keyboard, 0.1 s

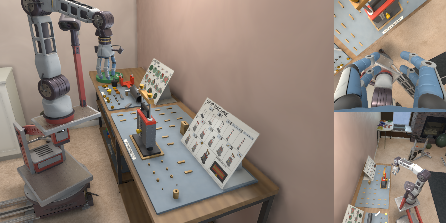R -283 372 1144, 0 100 0, -19 0 -98, 45, tips 18 -30 147, 18 31 147, -18 31 147, -18 -30 147. Base. Camera 798, 2 44 90, 100 -4 0

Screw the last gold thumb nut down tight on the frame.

esc
